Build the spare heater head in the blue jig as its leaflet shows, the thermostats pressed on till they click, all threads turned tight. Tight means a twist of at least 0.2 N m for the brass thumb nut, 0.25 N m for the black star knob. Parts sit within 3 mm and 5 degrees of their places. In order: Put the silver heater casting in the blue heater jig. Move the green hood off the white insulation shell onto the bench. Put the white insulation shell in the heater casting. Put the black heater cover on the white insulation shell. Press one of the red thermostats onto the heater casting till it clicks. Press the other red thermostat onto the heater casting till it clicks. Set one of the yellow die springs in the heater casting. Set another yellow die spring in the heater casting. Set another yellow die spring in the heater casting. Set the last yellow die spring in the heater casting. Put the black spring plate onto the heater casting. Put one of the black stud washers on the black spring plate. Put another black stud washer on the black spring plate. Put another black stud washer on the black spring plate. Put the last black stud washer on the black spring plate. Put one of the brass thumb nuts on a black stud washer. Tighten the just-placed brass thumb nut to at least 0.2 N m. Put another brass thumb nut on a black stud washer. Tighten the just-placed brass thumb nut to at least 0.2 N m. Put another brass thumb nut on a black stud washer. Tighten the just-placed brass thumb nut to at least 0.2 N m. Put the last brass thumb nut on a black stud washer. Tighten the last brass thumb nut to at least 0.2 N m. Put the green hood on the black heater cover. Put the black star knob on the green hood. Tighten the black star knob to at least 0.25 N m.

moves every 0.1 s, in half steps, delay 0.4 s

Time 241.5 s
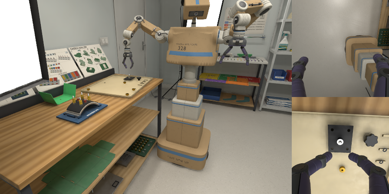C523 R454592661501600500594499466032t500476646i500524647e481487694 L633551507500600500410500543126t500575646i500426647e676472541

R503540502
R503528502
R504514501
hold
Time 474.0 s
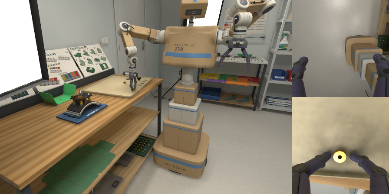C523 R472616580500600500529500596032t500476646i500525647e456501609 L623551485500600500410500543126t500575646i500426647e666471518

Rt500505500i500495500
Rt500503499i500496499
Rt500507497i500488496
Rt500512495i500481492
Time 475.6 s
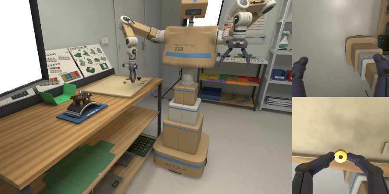C523 R471594581500600499529501596020t500482646i500519646e457487620 L623551485500600500410500543126t500575646i500426647e666471518

R415452504
R405470504
R405486504500498503500
R410494503
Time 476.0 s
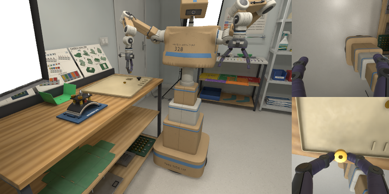C523 R460575581500600500529500596020t500482646i500519646e460480629 L623551485500600500410500543126t500575646i500426647e666471518

R430496503
R450496503
R476498502
hold
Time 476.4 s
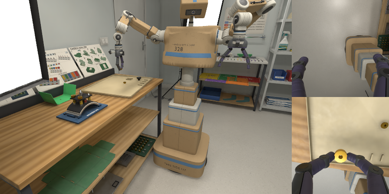C523 R440573581501600500528500596020t500482646i500519646e460480629 L622551485500600500410500543126t500575646i500426647e666471518

hold
hold
R503496502
hold
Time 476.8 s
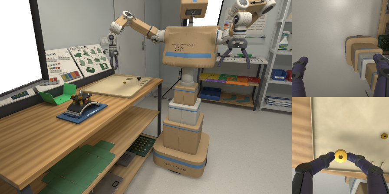C523 R436573581500600500528500596020t500482646i500519646e460481627 L622551485500600500410500543126t500575646i500426647e666471518

B502500500
R502496501 B506500500
B512500500
L501500498 B517500500
B522501500
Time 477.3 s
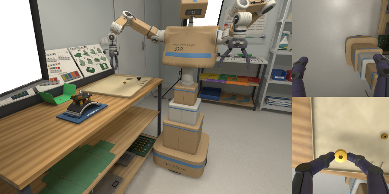C523 R436573581499600500528500596020t500482646i500519646e460481627 L622550485500600500410500543126t500575646i500426647e665471518

B526501500
B530500500
B535500500
B539501500
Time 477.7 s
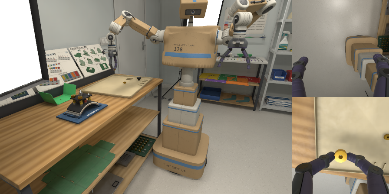C523 R433573575500600500528500596020t500482646i500519646e457481621 L620551478500600500410500543126t500575646i500426647e662471512

B541501500
B544501500
B545501499
B549500499
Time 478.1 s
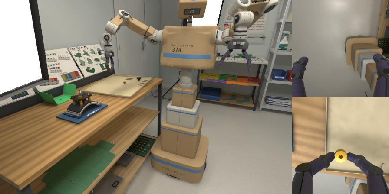C523 R427573563500600500528500596020t500482646i500519646e451481608 L614551466500600500410500543126t500575646i500426647e657471499

B549500500
B548501500
B549501500
B547501500
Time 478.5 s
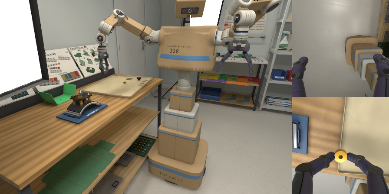C523 R420573548499600500529500596020t500482646i500519646e443481591 L607551451500600500410500543126t500575646i500426647e649471482

B546501500
B545501500
B544500500
B540500500
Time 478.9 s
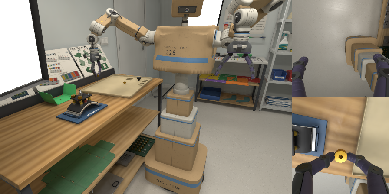C523 R411573527500600500528500596020t500482646i500519646e435481573 L598551430500600500410500543126t500575646i500426647e641471464

B537501499
B533501499
B529500500
B525500500
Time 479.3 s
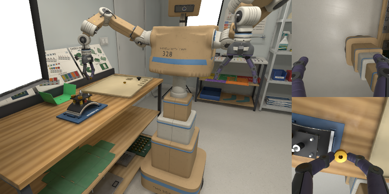C523 R403573511500600500528500596020t500482646i500519646e428481557 L590551414500600501410500543126t500575646i500426647e633471448

B519501500
B514501500
B509500500
hold
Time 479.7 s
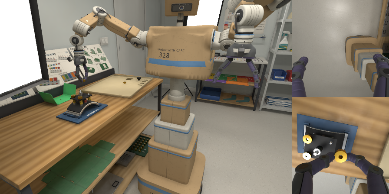C523 R398573500500600500529500596020t500482646i500519646e423481546 L585551403500600500410500543126t500575646i500426647e628471436

hold
hold
hold
hold
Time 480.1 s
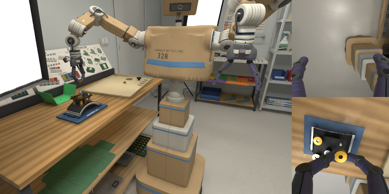C523 R397573496499600500529500596020t500482646i500519646e421481543 L583551399500600500410500543126t500575646i500426647e627471432

R503512500
R504528501
R505544504
R505552504
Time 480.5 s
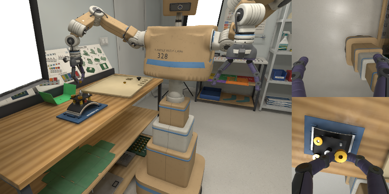C523 R397573496500600500529500596020t500482646i500519646e421481542 L583551399500600500410500543126t500575646i500426647e626471432

R503546502500500500500
R503530502
R503512502
hold
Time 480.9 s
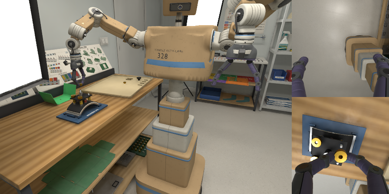C523 R397582496500600500529500596020t500482646i500519646e419485541 L583551399500600500410500543126t500575646i500426647e626471432

hold
hold
hold
hold
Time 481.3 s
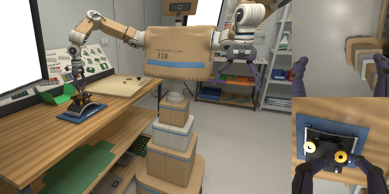C523 R397586496500600500529500596020t500482646i500519646e418487540 L583551399500600500410500543126t500575646i500426647e626471432

R502498501
R502500501
R502504501
R502506501
R502508501
R503508502
R503506502498500499500
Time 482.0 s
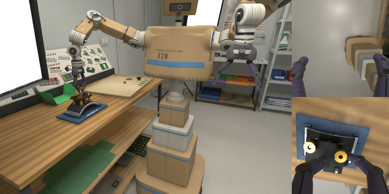C523 R397587496500600500529500596020t500482646i500519646e418487540 L583551399500600500410500543126t500575646i500426647e626471432

R502504501
R502500501500500500500
R502496501500500500500
hold
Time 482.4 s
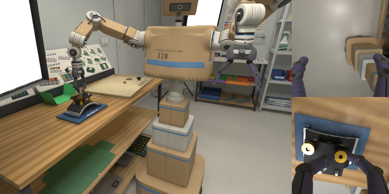C523 R397589496500600500529500596020t500482646i500519646e417489539 L583551399500600500410500543126t500575646i500426647e626471432

hold
hold
hold
hold
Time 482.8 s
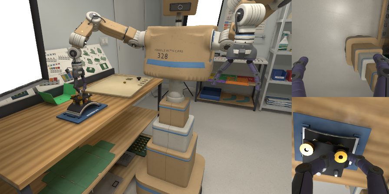C523 R397590496501600500529500596020t500482646i500519646e417489539 L583551399500600500410500543126t500575646i500426647e626471432

R503498500500546500500
R503498500500592500500i500482494
R500496500500614500500
R502498501501616498500t500512495i500483494
R502498501501618498500t500511496i500484494
R502498501501616498500t500510497i500485495
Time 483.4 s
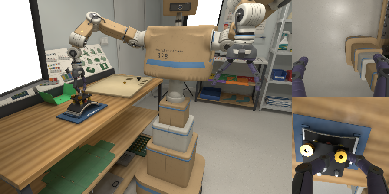C523 R397590496501600500557500582020t500482646i500519646e417490540 L583551399500600500410500543126t500575646i500426647e626471432

R503498502502614501500t500509497i500486495
R503498502502616501500
R503498502500616500500t500508497i500488496
R504498501500602497500t500506498i500491498e493520502
